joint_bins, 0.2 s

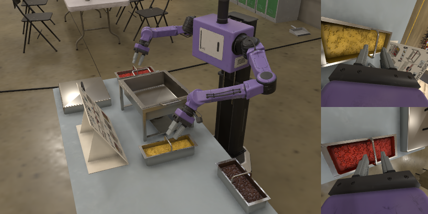R joints 120 139 59 129 57 76 -108, 342 -487 123, 53 14 -84, 84 -23 49, 36. L joints 68 61 98 96 32 55 114, 651 308 115, 68 -2 -73, 71 -21 67, 36. Torso joints 734. Base. Camera 1472 1359 1092, -50 -69 -52, -81 59 -2

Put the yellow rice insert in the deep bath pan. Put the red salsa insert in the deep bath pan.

131 125 121 125 126 123 131 99 127 122 127 120 126 126 129 99 128 128 128 128
